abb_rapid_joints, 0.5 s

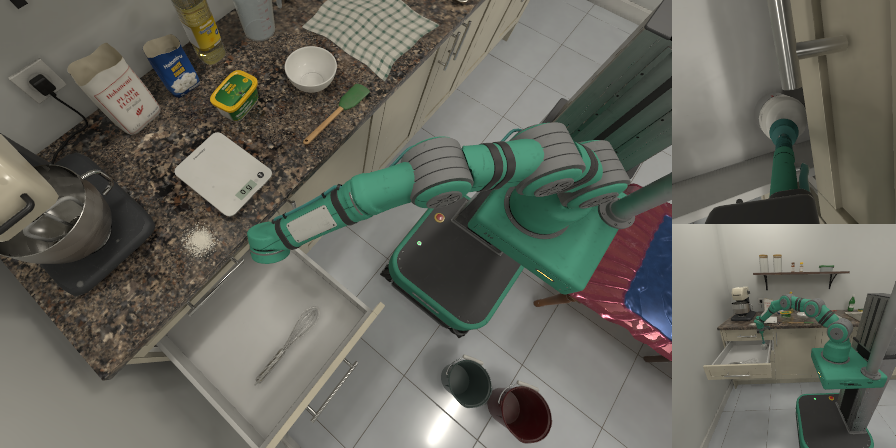R joints 39 57 17 54 -37 48 -35, 596 -549 88, 0 -35 -94, 0 -94 35, 40. Torso joints 527. Camera 668 -186 1074, -27 -23 -94, -65 76 0
MoveAbsJ [39.4,57.3,16.6,54.0,-37.2,48.1,-34.9], vmax, fine, tool0;
g_MoveTo 40.0;
Set_torso [526.9];

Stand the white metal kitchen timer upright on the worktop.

MoveAbsJ [40.2,61.7,16.4,50.8,-37.3,46.2,-34.2], vmax, fine, tool0;
g_MoveTo 0.0;
